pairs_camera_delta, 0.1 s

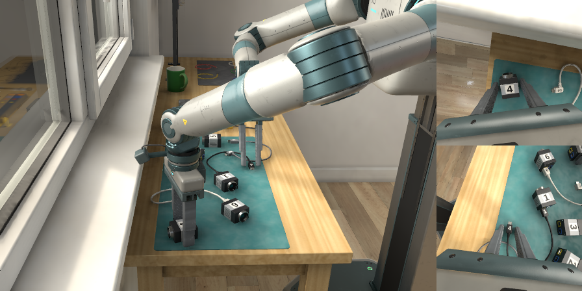R 95 47 1317, 2 100 2, -99 2 -13, 31. L -77 191 1006, -3 91 42, -37 -40 84, 62. Base. Camera 611, 3 -91 -42

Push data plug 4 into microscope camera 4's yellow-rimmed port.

R: position x=+0 y=+1 z=+0 grip=-31 | L: position x=+0 y=+1 z=+1 grip=-40 | base forward=+0 left=+0 turn_left=+0.0
